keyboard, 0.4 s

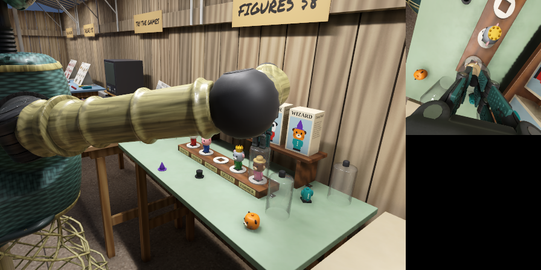R 213 321 891, 1 100 0, 69 0 72, 16. Base. Camera 505, 1 32 95, 100 -2 0

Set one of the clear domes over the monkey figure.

> f6 x8
